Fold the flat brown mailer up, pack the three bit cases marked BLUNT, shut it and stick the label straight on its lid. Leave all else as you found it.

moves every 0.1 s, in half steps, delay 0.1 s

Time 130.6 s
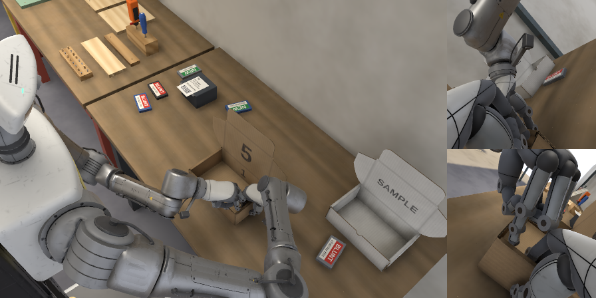C550 R528785420495600505429493570005t517543633i525564636m506564635r489564630e534708322 L516771413541591511409541500000t522453587i518446635m507453580r489457571e395757441

Rt502514495
Rt502515494 Li500502499
Rt502515494
Rt502517494i498490496m500496498 L501550510i500503499
Rt502518493i498489496 L499530508
Rt502515494i498491496 L497506508e513494511
Rt501505498i500496499m500499499 L498482504i501504499e519492515
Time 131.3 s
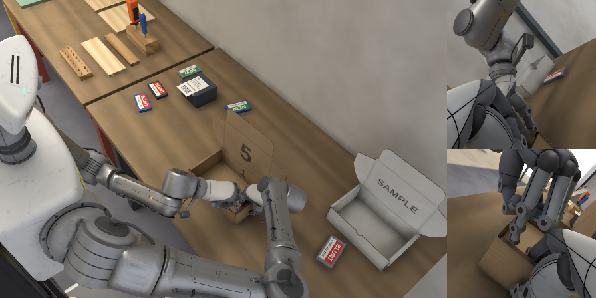C550 R528785420495600505429493570005t517544633i525564636m506564635r489564630e534708322 L516771413540591511408540500000t522453587i518446635m507453580r489457571e395757441

Rt500499500i501500500m500500501r500501500 L492458503502500506500
Rt500498500m500501500 L467446520499506508500e507480551
Ri500501500r500501500 L443450544499512514500i500499500e488470587
Rt500499500m500501500r500501500 L432458560497514518500i499499500e478464597
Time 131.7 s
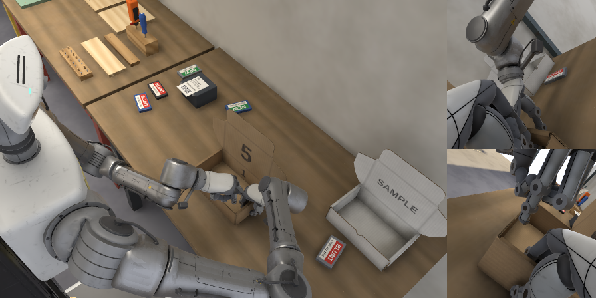C550 R529785419495600505429493570008t517541633i526565636m506565635r489565630e534708321 L512764417534593510406534502000t522453587i519450634m507453580r489457571e398755447

R496494502t500498500i499503500m500503500r500503500 L432462566497514518500e474460594
R498458500t499492500i499506499m500506500r500507500 L437468570497514518500i500498501
R498416498500502498500t499496501i500500499m500501500r500501500e521454487 L441474574497516520500
R499410492498512498500t499494501i500502500m500502500r500503501 L447480581497516520500
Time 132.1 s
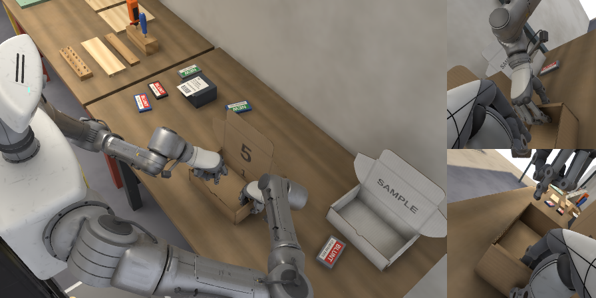C550 R529779420495600505429493571017t516537633i525570635m506569635r489570631e535706320 L498756431523597505403522512000t522453587i519450634m507453580r489457571e391748467

R495426488496524498500t499493501i500503500m500504500r500505501 L452486585497516518500i499498501
R495438484494532498500t498490500i500508500m500509500r500510500 L458492591497514518500i499499500
R495440482494532498500t498489500i500510500m500511500r500511500 L462496592497514518500
R497442484496532498500t498488500i500511500m500511500r500511500 L462498592497514518500
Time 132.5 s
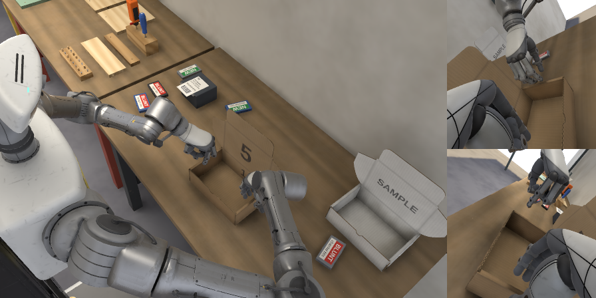C550 R528762416498600502446497584035t515526634i525576635m506577635r489578631e538694310 L487754452509600501403508524000t522453587i519449634m507453580r489457571e380731490

R497444484496532496500t498489500i500511500m500511500r500511500 L464498588497514518500
R497462490496520498500t498488500i500511500m500511500r500511500 L476496557i500501500
R496486496t498489500i500511500m500511500r500511500 L491498519500502504500
Rt498489500i500511500m500511500r500511500 Li500500501
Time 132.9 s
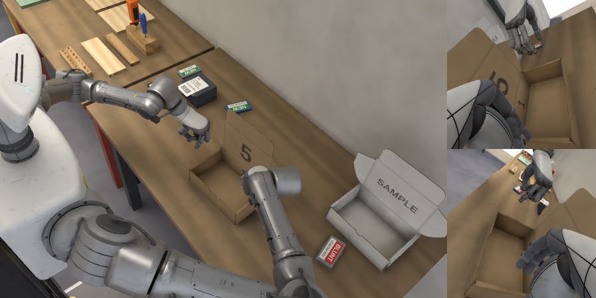C550 R528754414500600500459500591059t512514634i525588635m506589635r489591631e539690305 L482754464501600499405501530000t522453587i519448634m507453580r489457571e376721498

Rt499491500i500508500r500508500
Ri500505500r500504500
hold
hold
L496500498
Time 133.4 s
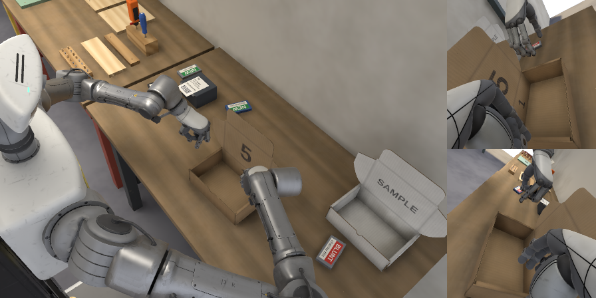C550 R528754414500600500459500591079t511503634i525598635m506598635r489600631e539690305 L482754464500600500405501530000t522453587i519449634m507453580r489457571e376720498

hold
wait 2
Lt500499501i499497501
Lt498500516i499485504m499499508r500501504
Lt494516539i500463505m498490532r500500523
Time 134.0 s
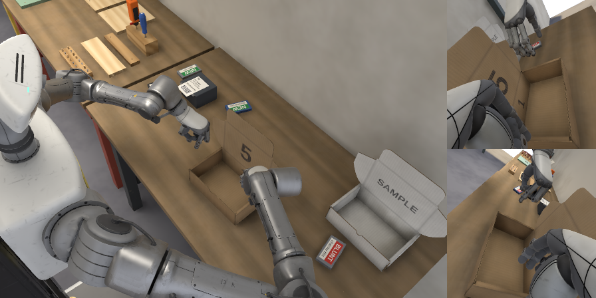C550 R528754414500600500459500591080t511503634i525599635m506598635r489600631e539690305 L482754464500600500405501530000t522453587i519449634m507453580r489457571e376721498

Lt488546544i504455502m498461550r498474552
Lt489552529i504457497m500445544r498446554
Lt493540509i506476497m501453522r499433534
Lt497519499i504486497m502475504r502453509
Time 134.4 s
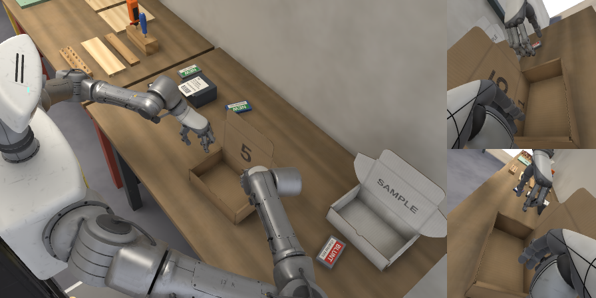C550 R528754414500600500459500591080t511503634i525599635m506598635r489600631e539690305 L482755464500600500405501530061t512490634i521405639m505420631r487436623e376721498

Lt499508499i503490498m501485500r502482500
Lt499504499r501493499
hold
R500500494500506500500i500498500m500498500r500498500
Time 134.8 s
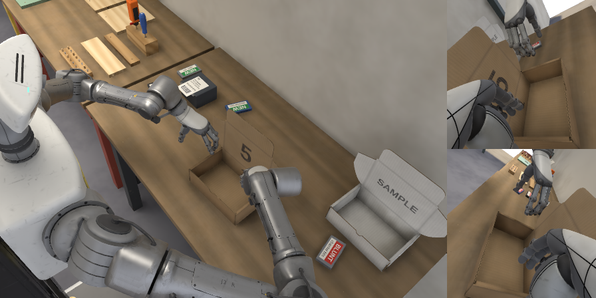C550 R528754414500600500459500591080t511503634i525599635m506598635r489600631e539690305 L482754464500600500405501530104t509509633i525390635m507389636r489390632e376721498

R507504480500520500500t500502500i500495500m500495500r500495500
R514506467500532500500
R517508461500536498500t500502500
R518508463502536498500t500502500
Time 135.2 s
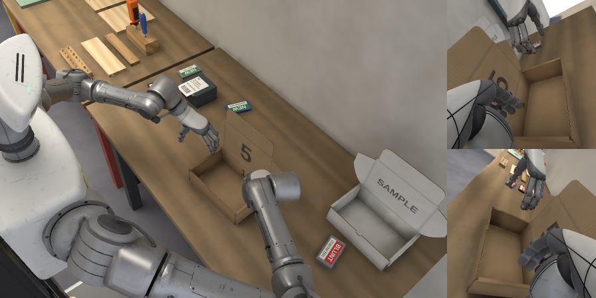C550 R530755411499600500471500596074t511504634i525594635m506594635r489596631e537691300 L482755464501600500405501530104t509510633i525388635m507388635r489387632e376721498

R520508467502538498500t500502500r500499500
R520508471500538500500t500502500
R522510473500536500500t500502500
R524508476500536498500t500502500i500498500m500499500
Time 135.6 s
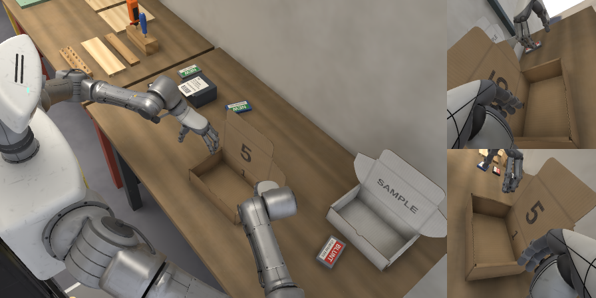C550 R534757403500600500499500600072t511506634i525594635m506594635r489594631e532695291 L482754464501600500405501530104t509510633i525388635m507388635r489387632e376721498

R524508477500538498500t500498500i499500500m501500500
R525508480500538498500t500501500i500501500
R527508482500536498500t500505500i500497500m500498500
R527506484500536498500t501514499i500492500m500496499
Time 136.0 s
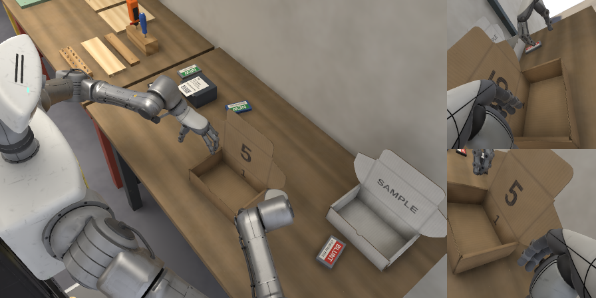C550 R540759399500600501527499596071t511506634i524593635m507593635r489594631e528700286 L482754464500600500405501530104t509510633i525388635m507388635r489387632e376721498

R527506486500536500500t500498500i500501500m500501500
R529508486500538498500t500498500i500501500m500501500r500498500
R531506488500538498500t499493500i500505500m500503501r500500499
R529508490498536498500m500501500r500501500
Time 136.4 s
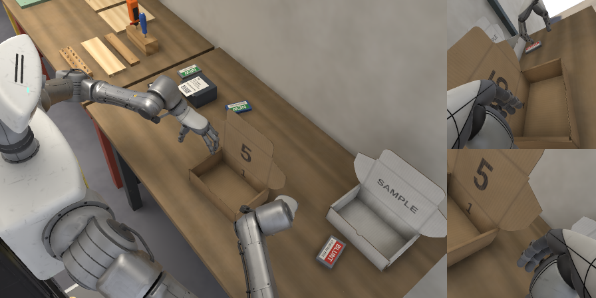C550 R547760395501600501552499585066t512510634i525592636m507593635r489594631e525706284 L482755464500600500405501530104t509510633i525388635m507388635r489387632e376721498

R531506492498536498500r500501500
R531506492500536498500
R533506492500536498500e497522522
R532506494500536500500e500520526
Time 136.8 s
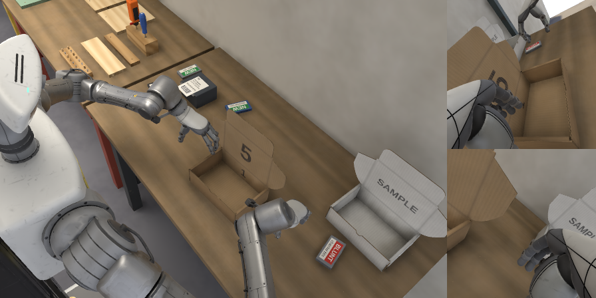C550 R554762393501600501574499568069t512508634i525593636m507594635r489594631e522712287 L482755464500600500405501530104t509510633i525388635m507388635r489387632e376721498

R532506494500538500500e500522530
R532506494500538498500
R534506496500536498500
R536506496498536498500
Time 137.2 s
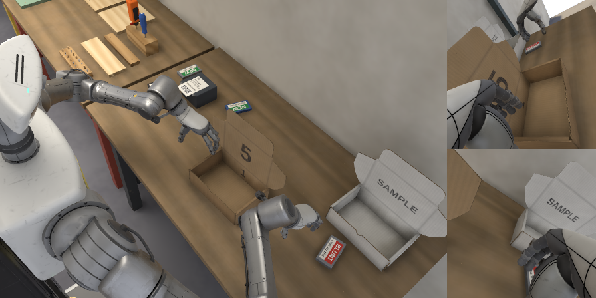C550 R562764392501600501590499544069t512508634i525593636m507594635r489594631e522717292 L482755464500600500405501530104t509510633i525388635m507388635r489387632e376721498

R534504496498538498500
R534504496500536498500
R534506494500536498500
R534506494500538498500
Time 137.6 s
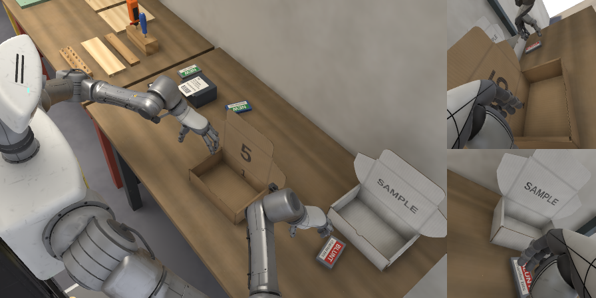C550 R570766391501600500598499518069t512508634i525593636m507594635r489594631e522721299 L482755464500600500405501530104t509510633i525388635m507388635r489387632e376721498

R534504496500538498500e505508544
R534504496498536498500
R534506494498536500500
R535506492500536500500
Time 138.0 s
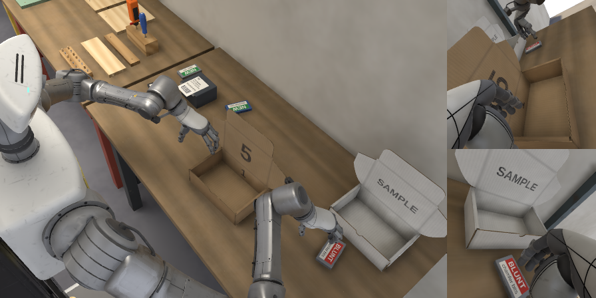C550 R579767390502600500599498487069t512508634i525593636m507594635r489594631e522724310 L482755464500600500405501530104t509510633i525388635m507388635r489387632e376721498

R535506490500536498500
R533504492500538498500
R533506492500538498500
R533506490500536498500
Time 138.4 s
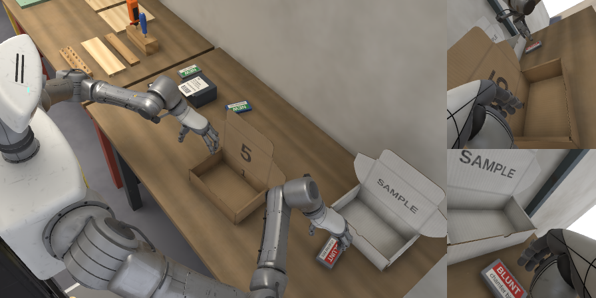C550 R586769388501600500593499463069t512508634i525593636m507594635r489594631e522725317 L482754464500600500405501530104t509510633i525388635m507388635r489387632e376721498

R533506488498536498500
R527504488498532498500
R514500493500518498500e506490526
R502498498500506500500
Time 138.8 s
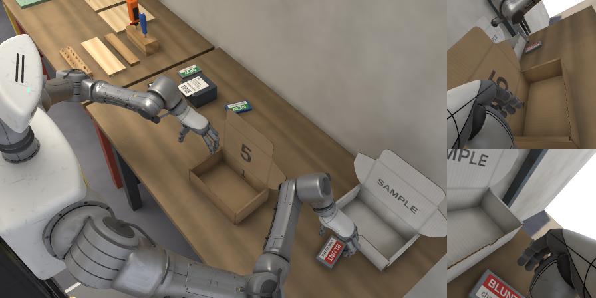C550 R593771386502600499579498438069t512508634i525593636m507594635r489594631e523725327 L482755464500600500405501530104t509510633i525388635m507388635r489387632e376721498

hold
hold
R500526500
R502554500
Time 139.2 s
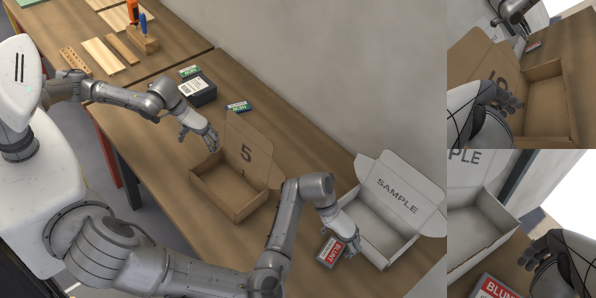C550 R593771386502600499578498438069t512508634i525593636m507594635r489594631e524724327 L482754464501600500405501530104t509510633i525388635m507388635r489387632e375721498

R502566500
R502562502500498498500t500501500i500499500m500498500r500498500
R500548500t501504500i500496500m500495500r500495500
R498530500r500495500
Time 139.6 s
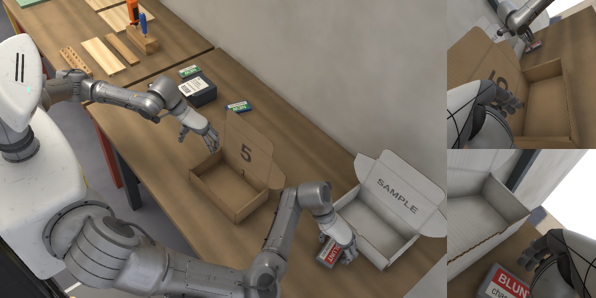C550 R594784386501600498578498438069t512508634i525593636m507593635r489594631e521728330 L482755464500600500405501530104t509510633i525388635m507388635r489387632e376721498

R496514500t501504500i500496500m500495500r500495500
Rt501504500i500495500m500495500r500495500
Rt501504500i500495500m500495500r500495500
R500498498t501504500i500495500m500495500r500495500
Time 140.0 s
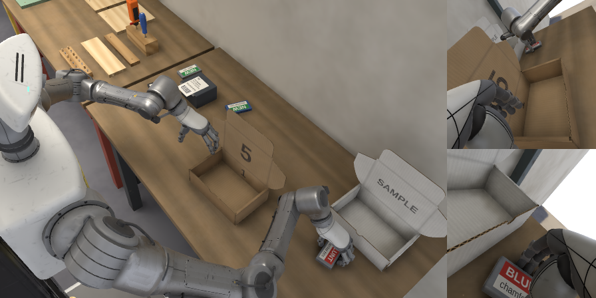C550 R594788386502600499579498438059t512513634i525588636m507587635r489587631e519729331 L482754464501600500405501530104t509510633i525388635m507388635r489387632e376721498

Rt501504500i500495500m500495500r500495500
Rt500499500i500495500m500501500r500495500
Rt500504500i500498500m500499500r500499500
Rt501513499i500495499m500497499r500499500
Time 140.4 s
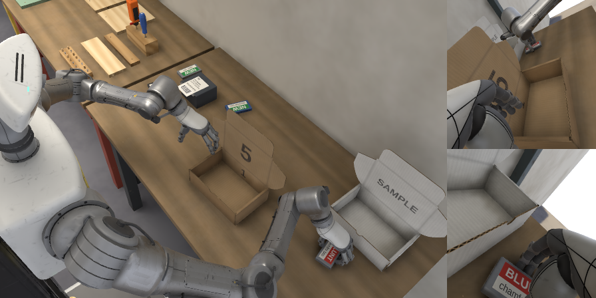C550 R594788386502600499579498438054t512513634i525582636m507584636r489582631e520729331 L482755464500600500405501530104t509510633i525388635m507388635r489387632e376721498

Rt502523497i499492499m500494499r500498500
Rt502524496i499489498m500494498
Rt502524496i499487498m500492498
Rt502523496r500496499
R498490498t502523496
R496450500t502523496e515484491
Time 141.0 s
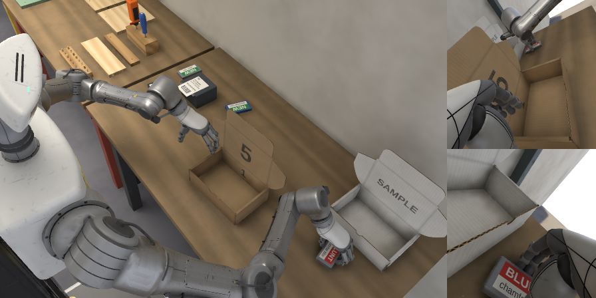C550 R594788386502600499579498438051t513516634i525582636m507583635r489583631e520729331 L482755464500600500405501530104t509510633i525388635m507388635r489387632e376721498

R490412501500498500500t502523496e523476481
R461414511500486500500t502523496
R430438521500474500500t502523496
R410458528500466500500t502523496
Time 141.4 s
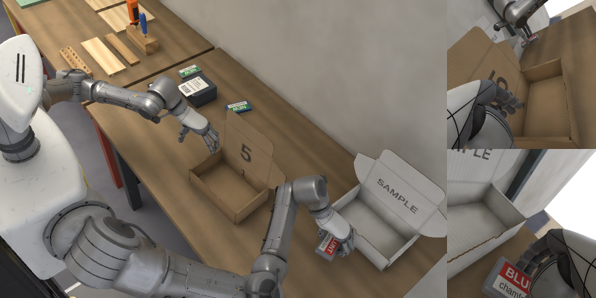C550 R587772389503600499584497446051t513516634i525582636m507583635r489583631e522727324 L482755464500600500405501530104t509510633i525388635m507388635r489387632e376721498

R400468531500462502500t501523496
R398472529500460502500t501523496e490510471
R400470529500460502500t501523496e494504476
R402468530500460502500t501523496e495504484
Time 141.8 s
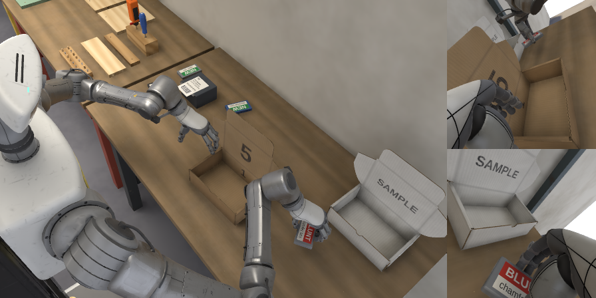C550 R569767395503600500595497469051t513516634i525582636m507583635r489583631e519730318 L482755464500600500405501530104t509510633i525388635m507388635r489387632e376721498

R402470530498460502500t501523496e495504492
R406472532498462502500t501523496e498504498
R407472536500460502500t501523496e500502506
R409474540500460502500t501523496e499502512
